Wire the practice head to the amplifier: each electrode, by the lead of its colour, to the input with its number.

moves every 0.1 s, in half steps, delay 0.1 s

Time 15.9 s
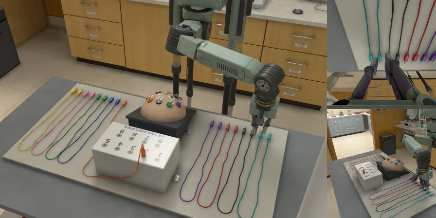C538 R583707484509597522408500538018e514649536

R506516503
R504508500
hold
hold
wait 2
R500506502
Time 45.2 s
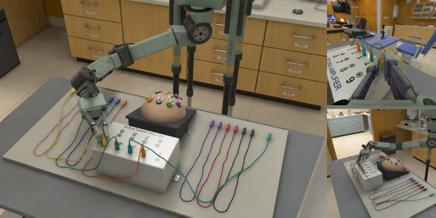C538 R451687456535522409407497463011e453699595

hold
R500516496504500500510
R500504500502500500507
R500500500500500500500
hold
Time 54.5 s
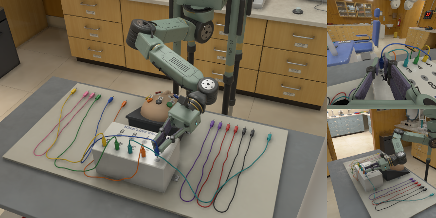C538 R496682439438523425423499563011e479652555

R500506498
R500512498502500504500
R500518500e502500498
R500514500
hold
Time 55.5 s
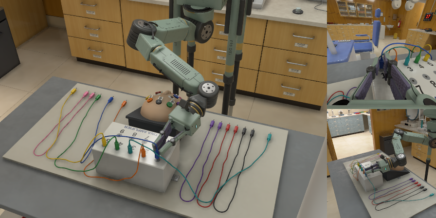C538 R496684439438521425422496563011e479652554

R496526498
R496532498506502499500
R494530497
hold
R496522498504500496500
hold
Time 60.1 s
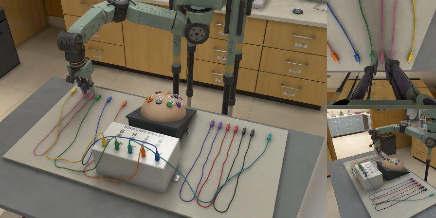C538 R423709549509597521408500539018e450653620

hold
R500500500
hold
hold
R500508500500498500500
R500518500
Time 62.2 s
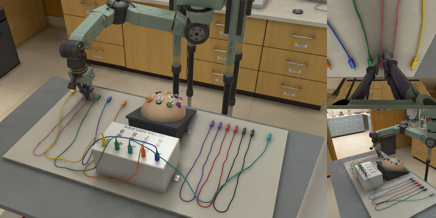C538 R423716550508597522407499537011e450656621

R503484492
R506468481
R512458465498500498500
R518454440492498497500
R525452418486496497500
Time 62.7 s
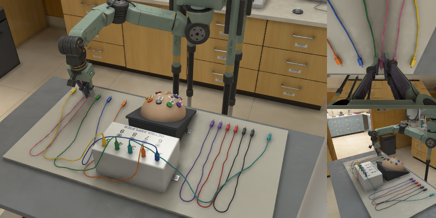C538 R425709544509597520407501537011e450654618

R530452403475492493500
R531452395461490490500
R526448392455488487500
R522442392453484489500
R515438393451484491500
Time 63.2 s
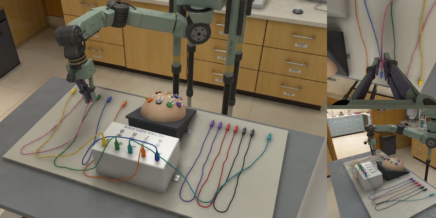C538 R432695517517598492405518526011e451653606

R513436395451484491500
R515438393450484493500
R518440391450484495500
R525442394450484497500
R535444393448486498500
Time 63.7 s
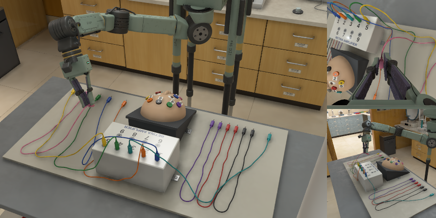C538 R436678488528585455405531499011e453657595

R549452397448486500500
R563460402447486502500
R578470410447488504500
R591482423449490507500
R605492437449490509500
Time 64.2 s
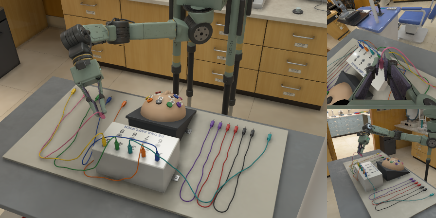C538 R453667462534558425406522475011e453666589

R612500452449490509500
R612506468455494509500
R604512483463496508500
R591518498473496505500
R574526506481496504500
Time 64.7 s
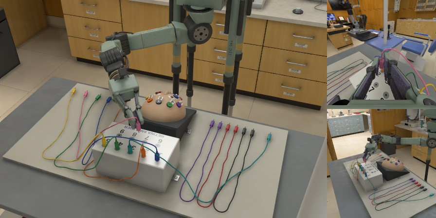C538 R481669452535528411407501464011e451682591

R553534510490498503500
R537544512
R517542510
R508536505
R504528500
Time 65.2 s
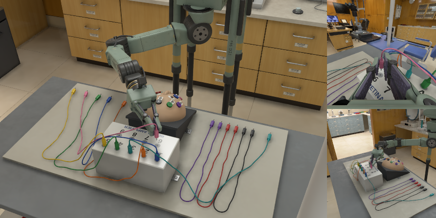C538 R492678455535523409407498463011e451688595

R502518500
R500510502
hold
hold
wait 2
R500504498498500500500
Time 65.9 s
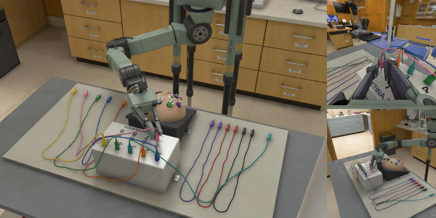C538 R492682455535523409407498463011e451691596

R500506498
R500514500
R500518500
R500512500
hold
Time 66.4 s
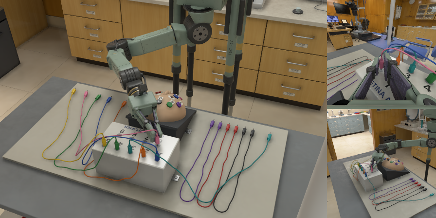C538 R492684455535521409407497463011e451693596

hold
R500516498504498502500
R500526496506498503500
R500534496508500501500
R503540494510500501500
R503540494
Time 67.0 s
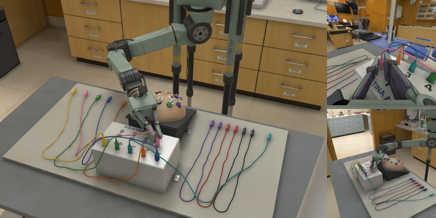C538 R492685455536522409407497463011e451694596

hold
hold
R500516498504500500510
R500504498502500500507
R500494498500500500500
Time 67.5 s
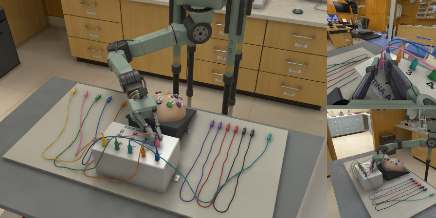C538 R492687455536522409407497463014e452694596

R500494500500500500503
R497494510
R492492519
R487482529502500500500
R486470537504500500500
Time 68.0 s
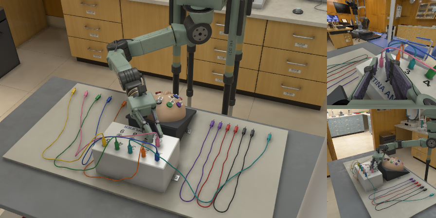C538 R491685457536522409407497463019e451694598

R491454531514498499500
R496444522526498499500
R508442521541500496500
R517450526549502495500
R531466533553502494500
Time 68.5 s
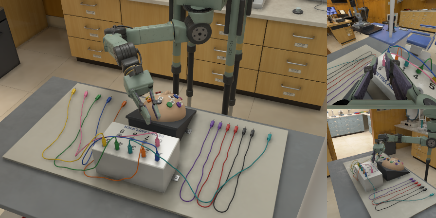C538 R490672465536542417407508463019e449678600

R540484540557504494500
R552506544561506492500
R559524547561508492500
R571540552563512491500
R577552554563516493500
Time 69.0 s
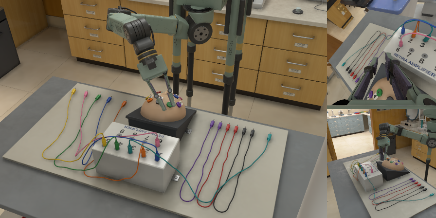C538 R504672476537577448407531480019e454654591

R582564557562520499500
R586568557560524504500e534482441
R586572557559528510500e538498430
R581572553556528518500e545506420
R572566544552526524500e557494420
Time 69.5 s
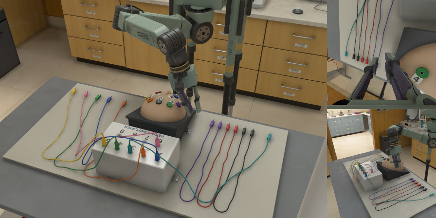C538 R526690492528595490407530520019e464646577

R564562537548524525500
R549554529536518522500
R537548526524510517500
R526542519513506509500
R519536512
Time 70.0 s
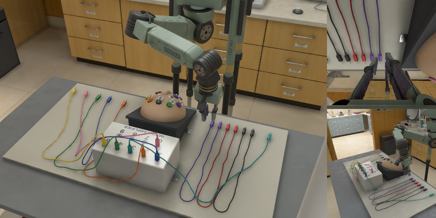C538 R540705500510597520409501541019e477645560

R509526507502500500500
R504516502
hold
R500502500
hold
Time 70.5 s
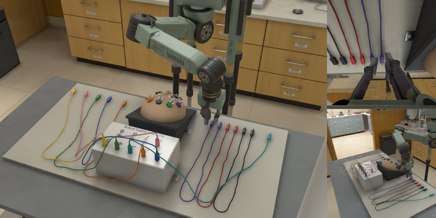C538 R542710502510597522409500541019e478647557

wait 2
R500508502500496500500
R500516502498492500500
R500520502
R500520500500498500500
R500518500
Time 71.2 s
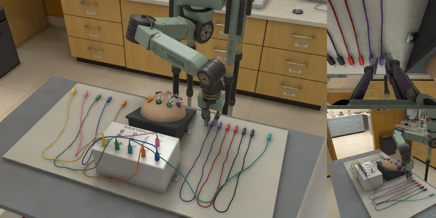C538 R542713502509597521407500538019e478648557

R500514500
R500508500
R500504500500500500481
hold
hold
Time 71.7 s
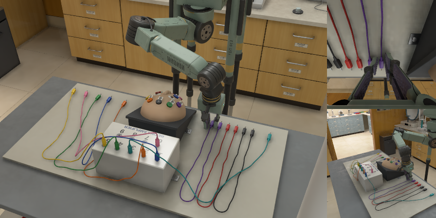C538 R542715502509597521407500538018e478649557

hold
hold
hold
hold
hold
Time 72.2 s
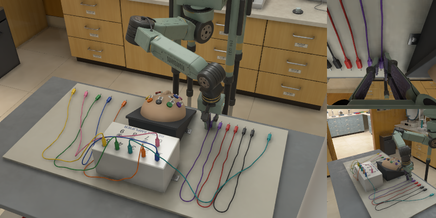C538 R542716502508597521407500538011e478649557

R502494498
R501482494
R494466483
R487454468498500498500
R481444448490496495500
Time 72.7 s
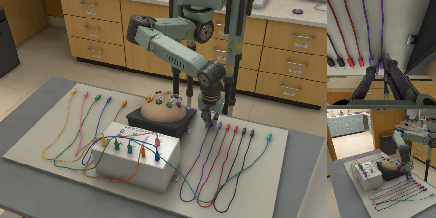C538 R542712500509597522407500538011e479648557

R475438433481492490500
R467432416465486484500
R462432405454482479500
R466432404450480481500
R466428402446480482500
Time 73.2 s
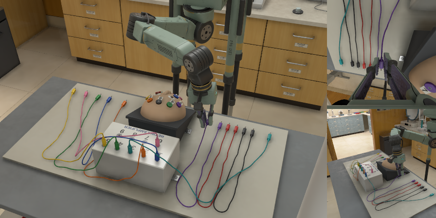C538 R534695481519598500405518526011e478646559

R461426409445482488500
R451424416443482492500
R442426423440480494500
R433432431442480498500
R428442444446484500500
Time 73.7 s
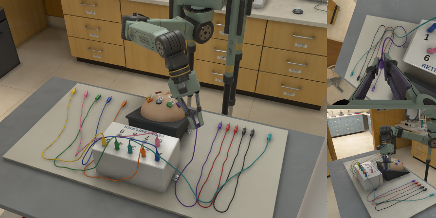C538 R522675458533585458406534494011e471650564

R426452460447484502500
R424466480449486503500
R420478496451488505500
R416490513451488505500
R417498527451490505500
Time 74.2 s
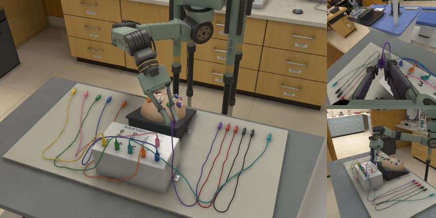C538 R502663449539558429408521467011e460662574

R428506533455492505500
R442514532461494504500
R461528524472494503500
R474540517478496502500
R487552511484498502500
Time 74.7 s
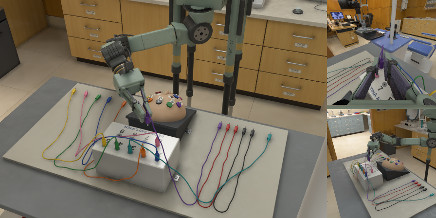C538 R484666457542530415410502456011e452686590

R491560507488500501500
R496552504
R498542502
R500528502
R500518500
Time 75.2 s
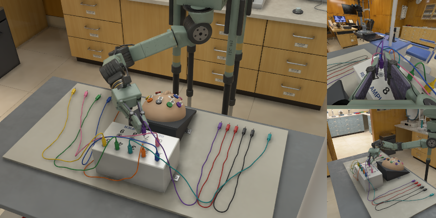C538 R482679458543522412410497456011e453701595

R500510500
hold
hold
hold
hold
R500502500498500502500
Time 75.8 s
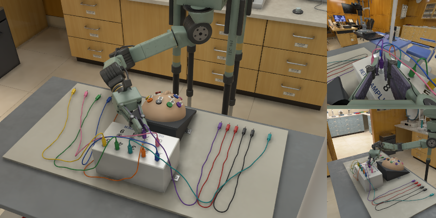C538 R482682459543523412410497456011e453702596

R500506500
R500512500
R500518500500498500500
hold
R500508500
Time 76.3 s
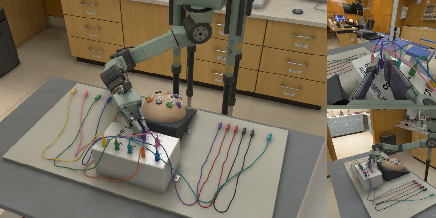C538 R482684459543521412411496455011e454704596

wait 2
R502514498504500500500
R502524498506500501500
R502532496506498503500
R504536496508498503500
R505536494
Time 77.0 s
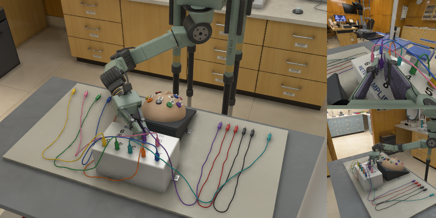C538 R482685459543521412411496455011e454706596

hold
hold
hold
R502514498504500500510
R500502500500500500507
R500496500
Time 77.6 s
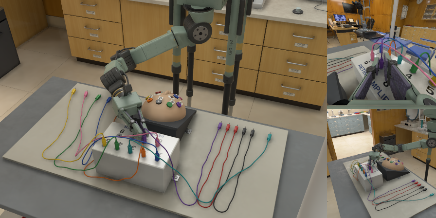C538 R482687459543522412411496455012e455706596

hold
R500496500
R498500500
R495498508
R492494517
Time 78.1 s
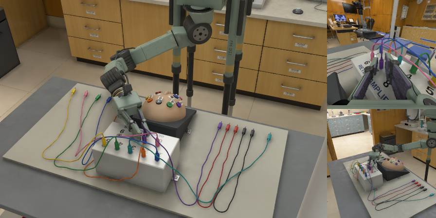C538 R482686459543522412411496455018e454706596

R487484529
R484474533
R487462527506500501500
R496454520512500503500
R510458517518502504500
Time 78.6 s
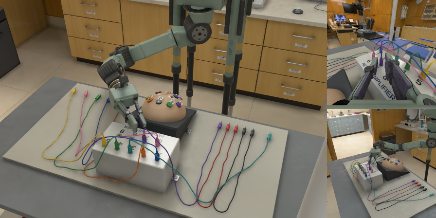C538 R478681465543523413411496455018e452703601

R524470517522502502500
R542482521534504502500
R557490528546506503500
R573502536554510504500
R582518539558512500500
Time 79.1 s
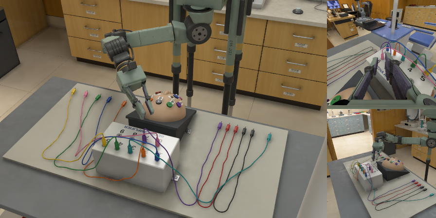C538 R487673471539547421409506458018e449681601

R588536540561514498500
R591550538561516496500
R598556539561520496500
R602558539561524496500
R609556538560526500500
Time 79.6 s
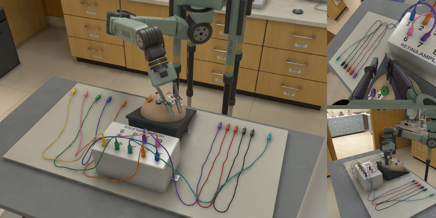C538 R511683481532582452405525481018e455656590

R607550535558528504500
R599544533555530508500e569482401
R595540530557530512500e575502395
R584540525552528518500e585500402
R576538522546526519500
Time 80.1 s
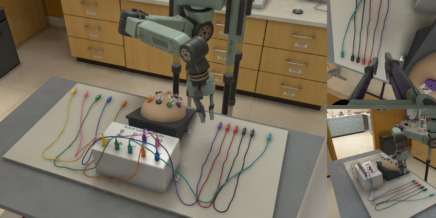C538 R538697490520598495404521520018e472647565

R564536521535520516500
R550536517521512510500
R535534514512506505500
R523530509
R514522503
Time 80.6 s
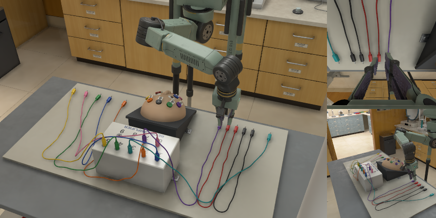C538 R554707495509597521408500538018e488648550

R504516500
hold
R500502500
hold
hold
hold
